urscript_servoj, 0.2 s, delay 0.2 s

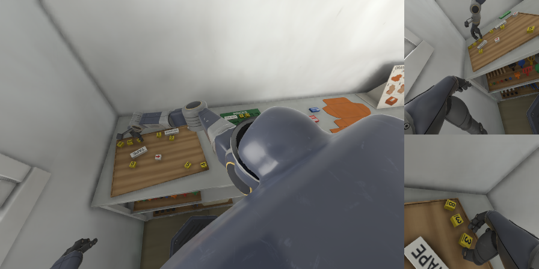R joints 16 67 -95 37 60 -36 33, 703 -145 44, -1 0 -100, 100 8 -1, 43, tips 15 18 124, 24 76 125, 6 76 126, -10 40 66, -22 40 59. L joints 23 -27 4 142 27 -88 -40, 280 211 153, 0 0 -100, -94 33 0, 96, tips 15 12 123, 21 -106 124, 4 -106 125, -13 -107 122, -28 -104 102. Torso joints 632. Base. Head -47 52. Camera 85 -54 706, 42 -45 -79, -73 -69 0
servoj([0.2719, 1.1752, -1.6625, 0.6451, 1.0436, -0.6204, 0.5674]) # right
rq_move(141) # right
set_thumb([0.015, 0.018, 0.124]) # right
set_index([0.024, 0.076, 0.125]) # right
set_middle([0.006, 0.076, 0.126]) # right
set_ring([-0.010, 0.040, 0.066]) # right
set_little([-0.022, 0.040, 0.059]) # right
servoj([0.3988, -0.4701, 0.0779, 2.4865, 0.4798, -1.5297, -0.6934]) # left
rq_move(0) # left
set_thumb([0.015, 0.012, 0.123]) # left
set_index([0.021, -0.106, 0.124]) # left
set_middle([0.004, -0.106, 0.125]) # left
set_ring([-0.013, -0.107, 0.122]) # left
set_little([-0.028, -0.104, 0.102]) # left
set_torso([0.632])
set_base([0.000, 0.000, 0.0000])
set_head([-0.8150, 0.9076])

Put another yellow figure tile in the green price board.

servoj([0.2692, 1.1699, -1.6620, 0.6373, 1.0387, -0.6115, 0.5696]) # right
rq_move(145) # right
set_thumb([0.015, 0.020, 0.124]) # right
set_index([0.024, 0.074, 0.125]) # right
set_middle([0.006, 0.073, 0.125]) # right
servoj([0.3989, -0.4700, 0.0777, 2.4856, 0.4798, -1.5296, -0.6933]) # left
set_head([-0.8136, 0.9074])
